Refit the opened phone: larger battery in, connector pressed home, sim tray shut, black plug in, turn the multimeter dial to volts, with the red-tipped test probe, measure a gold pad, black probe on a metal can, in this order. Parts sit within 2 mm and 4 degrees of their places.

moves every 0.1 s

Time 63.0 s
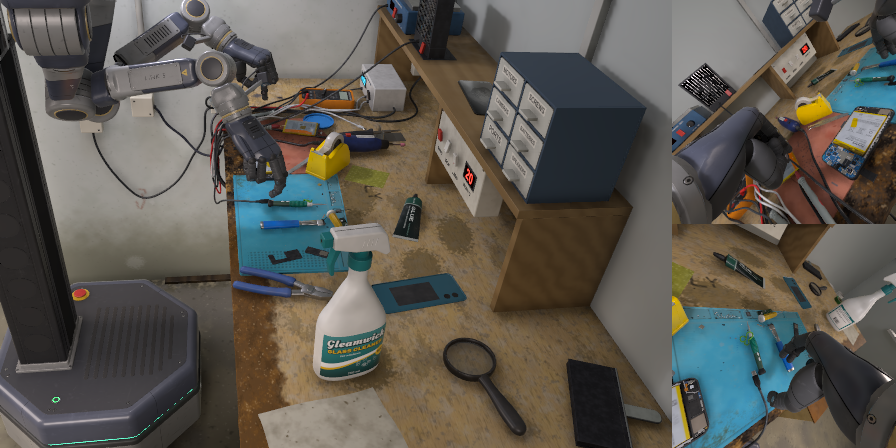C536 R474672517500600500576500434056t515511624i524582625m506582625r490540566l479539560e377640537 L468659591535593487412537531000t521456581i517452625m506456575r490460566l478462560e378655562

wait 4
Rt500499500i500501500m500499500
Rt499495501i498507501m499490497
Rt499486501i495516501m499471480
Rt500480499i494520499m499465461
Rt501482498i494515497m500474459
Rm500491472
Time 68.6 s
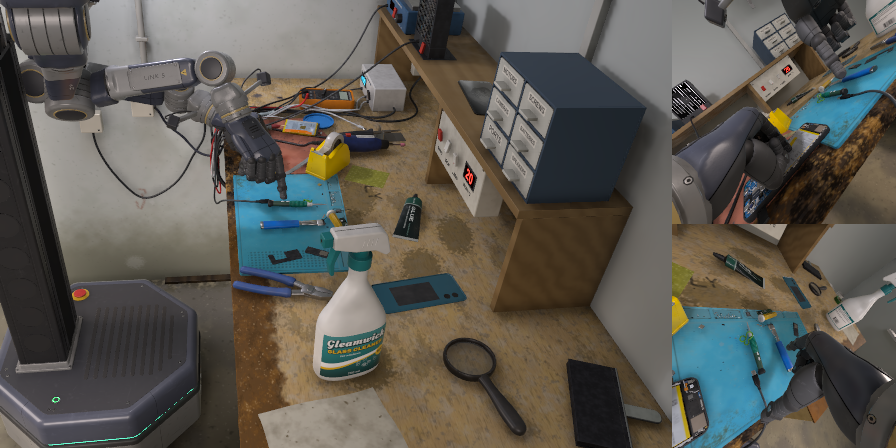C536 R473672516500600500576500434072t515488623i516605624m506543575r490540566l479539560e377640536 L469683560554581479424558529000t521456581i517451625m506456575r490460566l478462560e346652576

Li501506498
R501500500 Li501507498
Li501506498
hold
Li501507498
hold
L500503501
L500499503
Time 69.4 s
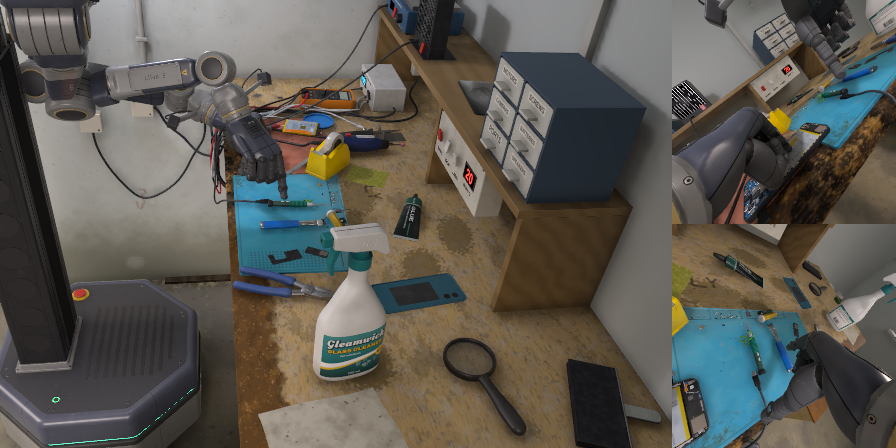C536 R474672516500600500576500434072t515488623i516605624m506543575r490540566l479539560e378640537 L469683560554581479424558529000t521456581i517451625m506456575r490460566l478462560e346652576

L502495507
L505491511i501507497
L507490514
L510493517i500498501
R499500499 L508497516i499496502
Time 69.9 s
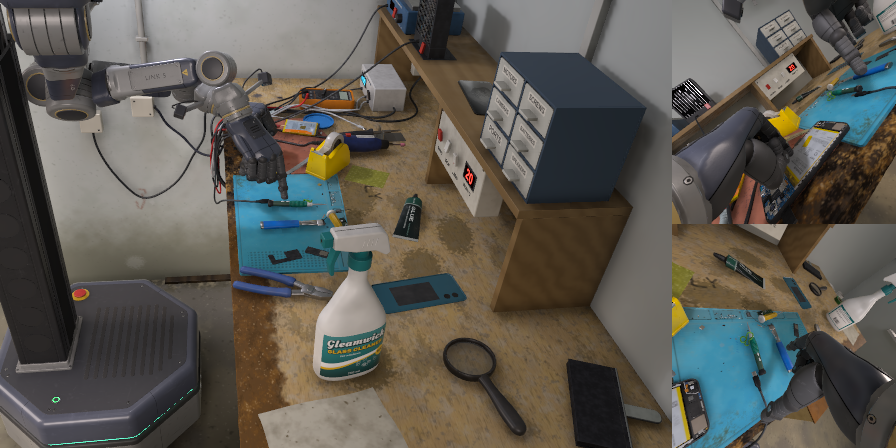C536 R474672517500600500576500434072t515488623i516605624m506543575r490540566l479539560e378640537 L472680566553582480423557529000t521456581i518458622m506456575r490460566l478462560e350654576

L503501512
L500503509i499497501
L499504506
L498504505
L498503504
